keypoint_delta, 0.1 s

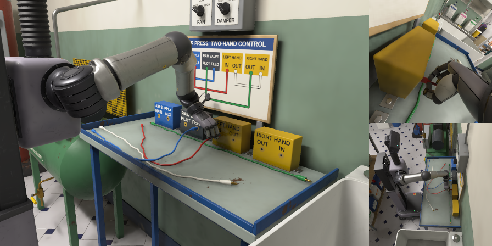R 111 349 1006, 28 95 15, 46 0 -89, 0, tips 12 31 90, 16 45 92, 6 38 52, -8 37 47. Base. Camera 386, 0 27 96, 100 -1 0

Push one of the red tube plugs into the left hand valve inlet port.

R498500498501500501501500501t503504497i500498496m500499504r500498504 B500500500
